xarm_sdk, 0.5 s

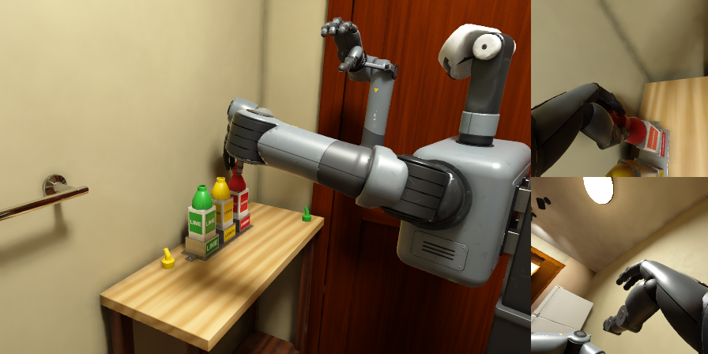R 369 18 572, -19 93 -32, 6 33 94, 68, tips 17 4 124, 27 89 125, 6 89 125, -16 89 121. L 700 23 210, 2 0 -100, -84 54 -2, 24, tips 17 -28 123, 25 -68 124, 6 -69 124, -14 -63 121. Base. Camera -114 829 521, 63 -73 -28, -75 -66 4
right.set_servo_cartesian([369.2, 17.8, 572.1, 108.6, -6.9, -171.1])
right.set_gripper_position(605)
right.move_thumb(16.7, 4.3, 123.6)
right.move_index(27.4, 88.9, 124.7)
right.move_middle(5.6, 89.3, 124.8)
right.move_ring(-16.3, 88.7, 121.2)
left.set_servo_cartesian([699.6, 22.8, 209.9, -178.9, 0.5, -122.9])
left.set_gripper_position(208)
left.move_thumb(16.8, -28.1, 122.9)
left.move_index(25.4, -67.7, 124.2)
left.move_middle(5.6, -68.6, 124.2)
left.move_ring(-14.0, -62.6, 120.8)
base.move(0.0, 0.0, 0.0)

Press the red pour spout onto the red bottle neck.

right.set_servo_cartesian([369.1, 18.3, 572.0, 108.6, -6.9, -171.2])
right.set_gripper_position(610)
right.move_thumb(16.9, 3.8, 123.6)
right.move_index(27.8, 88.3, 124.7)
right.move_middle(5.6, 89.0, 124.8)
right.move_ring(-16.8, 88.8, 121.2)
left.set_servo_cartesian([699.3, 22.6, 196.1, -178.8, 0.5, -122.9])
left.set_gripper_position(76)
left.move_thumb(23.8, -68.2, 103.0)
left.move_index(23.4, -40.7, 113.3)
left.move_middle(5.6, -52.5, 118.2)
left.move_ring(-14.1, -62.4, 120.7)
